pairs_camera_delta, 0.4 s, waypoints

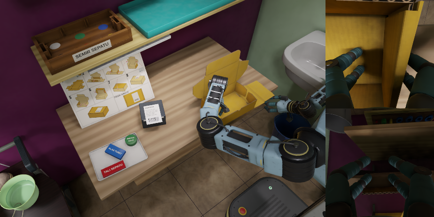R 585 -31 1347, -42 -16 89, -85 42 -32, 30, tips 19 -23 131, 19 23 131, -19 23 131, -19 -23 131. L 253 30 1251, 2 64 77, -85 41 -32, 59, tips 18 38 131, 19 -37 131, -19 -37 131, -19 38 131. Base. Camera 1786, -5 -62 -78

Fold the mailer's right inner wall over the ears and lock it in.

R: position x=+0 y=+0 z=+3 rotation rx=-0.1 ry=+0.1 rz=-0.1 grip=+1 thumb thumb_x=+0 thumb_y=+0 thumb_z=+0 index index_x=+0 index_y=+0 index_z=+0 middle middle_x=+0 middle_y=+0 middle_z=+0 ring ring_x=+0 ring_y=+0 ring_z=+0 | L: position x=+0 y=+6 z=+6 rotation rx=-0.8 ry=-1.0 rz=+0.6 grip=+5 thumb thumb_x=+0 thumb_y=+0 thumb_z=+0 index index_x=+0 index_y=-5 index_z=+1 middle middle_x=+0 middle_y=-6 middle_z=+1 ring ring_x=+0 ring_y=+0 ring_z=+0 | base forward=+0 left=+0 turn_left=+0.0
